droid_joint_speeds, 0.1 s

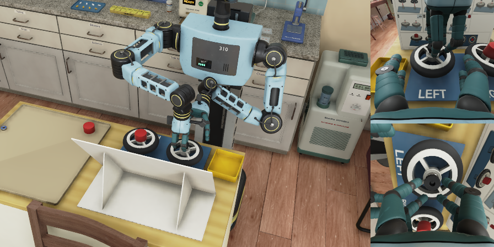R joints 88 20 -88 92 -92 91 -118, 463 -24 106, 0 0 -100, 99 16 0, 36, tips 18 -27 130, 19 26 131, -19 16 129, -19 -17 129. L joints 17 14 -77 130 -47 -98 153, 388 -5 108, 93 -1 -37, -1 -100 0, 112, tips 19 66 131, 19 -66 131, -19 -66 131, -19 66 131. Torso joints 690. Base. Camera 1495 290 1112, -73 -21 -64, -31 95 4

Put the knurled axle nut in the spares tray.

[-0.03, 0.00, 0.03, 0.14, -0.03, 0.03, 2.22, 0.68, 0.000, 0.000, 0.000, 0.000, 0.000, 0.000, 0.000, 0.011, 0.006, 0.000, 0.000, 0.000, 0.00, 0.00, 0.00, 0.00, 0.00, 0.00, 0.00, 0.00, 0.000, 0.000, 0.000, 0.000, 0.000, 0.000, 0.000, 0.000, 0.000, 0.000, 0.000, 0.000, 0.000, 0.000, 0.000, 0.00]
